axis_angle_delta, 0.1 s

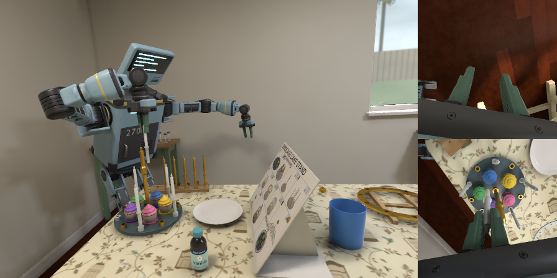R 487 -241 353, -1 0 -100, 98 21 -1, 10. L 448 708 152, 8 9 -99, 100 -1 8, 40. Base. Camera 1247 -778 470, -61 77 -19, 79 61 -6

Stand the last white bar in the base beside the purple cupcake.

right position: -1.0 -5.3 -0.1; rotation: -0.88 0.47 -0.05 0.2; gripper: 0.0
left position: 0.0 0.0 0.1; rotation: 0.33 -0.90 0.29 0.1
base: 0.0 0.0 0.0
